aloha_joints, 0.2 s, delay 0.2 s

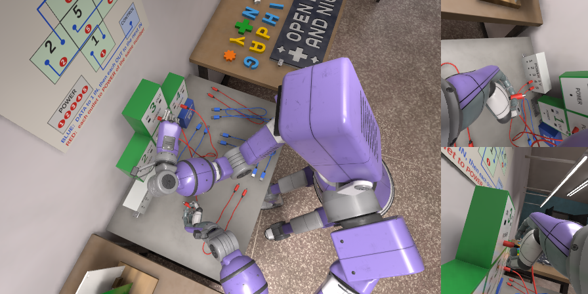R joints 62 -8 -11 89 -106 -114 71, 478 -301 327, 0 -79 -61, -44 -55 71, 12, tips 17 28 106, 18 66 108, 7 44 73, -10 40 65. L joints 80 41 -82 116 40 -42 152, 465 -53 153, 6 -96 -27, -62 -25 75, 2, tips 17 -34 106, 18 -57 108, 7 -45 64, -10 -43 57. Torso joints 442. Base. Camera 384 115 1094, -7 -35 -93, -98 22 -1
[1.392, 0.721, -1.431, 2.021, 0.707, -0.737, 2.651, 0.02, 0.017, -0.034, 0.106, 0.018, -0.057, 0.108, 0.007, -0.045, 0.064, -0.010, -0.043, 0.057, 1.074, -0.145, -0.186, 1.561, -1.842, -1.998, 1.239, 0.13, 0.017, 0.028, 0.106, 0.018, 0.066, 0.108, 0.007, 0.044, 0.073, -0.010, 0.040, 0.065, 0.442, 0.000, 0.000, 0.000]

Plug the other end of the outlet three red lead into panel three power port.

[1.419, 0.632, -1.453, 2.004, 0.633, -0.954, 2.714, 0.00, 0.017, -0.038, 0.104, 0.019, -0.051, 0.106, 0.007, -0.045, 0.064, -0.010, -0.043, 0.057, 0.912, -0.089, -0.335, 1.882, -1.639, -1.996, 1.149, 0.13, 0.017, 0.028, 0.106, 0.017, 0.067, 0.108, 0.006, 0.044, 0.074, -0.010, 0.040, 0.065, 0.442, 0.000, 0.000, 0.000]
